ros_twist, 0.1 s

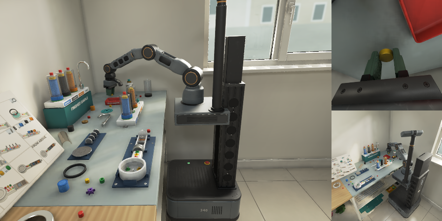R 660 -180 48, 14 -4 -99, 30 96 0, 27. Base. Camera 166 1244 427, 5 -94 -35, -100 -4 -4

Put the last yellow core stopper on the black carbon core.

twist: {linear: {x: -0.118, y: 0.203, z: 0.120}, angular: {x: 0.00, y: 0.00, z: 0.31}}
gripper: {position: 0.016}
cmd_vel: {linear: {x: 0.000, y: 0.000}, angular: {z: 0.00}}
